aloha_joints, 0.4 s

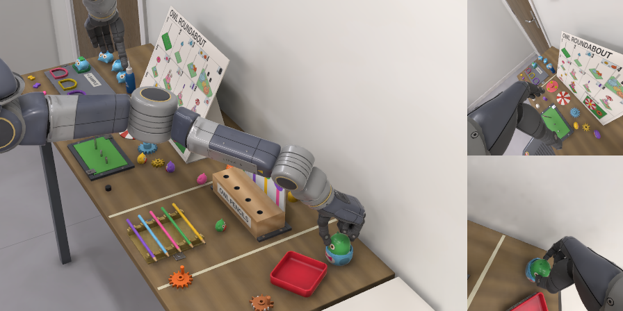R joints 25 78 88 41 -54 -54 -47, 563 -644 58, 0 0 -100, 87 -50 0, 22, tips 15 22 124, 14 72 125, 7 45 63, -10 43 56, -22 42 50. L joints -6 109 -88 71 82 -115 137, 488 -39 282, 7 -18 -98, -44 -89 13, 96, tips 15 12 123, 21 -106 124, 4 -106 125, -13 -107 122, -28 -104 102. Torso joints 472. Camera -420 -1349 1093, 57 59 -57, 72 -70 -1
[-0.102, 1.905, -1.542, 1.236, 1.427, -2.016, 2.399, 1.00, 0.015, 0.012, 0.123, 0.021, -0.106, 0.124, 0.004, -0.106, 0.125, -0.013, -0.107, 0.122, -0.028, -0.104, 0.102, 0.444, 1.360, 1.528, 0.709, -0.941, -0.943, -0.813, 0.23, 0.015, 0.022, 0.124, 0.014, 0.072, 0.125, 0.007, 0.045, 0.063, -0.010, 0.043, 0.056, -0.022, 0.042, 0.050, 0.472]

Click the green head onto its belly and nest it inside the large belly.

[-0.102, 1.905, -1.542, 1.236, 1.427, -2.016, 2.400, 1.00, 0.015, 0.012, 0.123, 0.021, -0.106, 0.124, 0.004, -0.106, 0.125, -0.013, -0.107, 0.122, -0.028, -0.104, 0.102, 0.449, 1.350, 1.528, 0.697, -0.935, -0.931, -0.814, 0.26, 0.015, 0.019, 0.125, 0.015, 0.075, 0.125, 0.007, 0.045, 0.063, -0.010, 0.042, 0.056, -0.022, 0.042, 0.050, 0.472]
